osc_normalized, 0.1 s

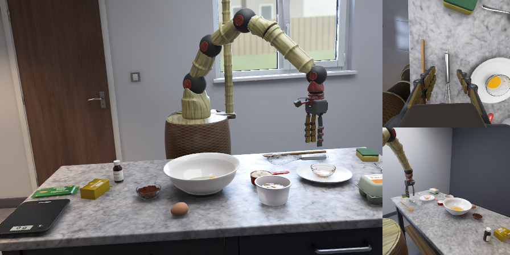R 463 500 992, 0 0 -100, 99 16 0, 60. Camera 1870 -33 1401, -98 0 -22, 2 100 -6

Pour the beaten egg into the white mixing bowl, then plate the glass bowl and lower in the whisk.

[0.003, 0.009, -0.077, 0.000, 0.000, 0.000, 0.29]
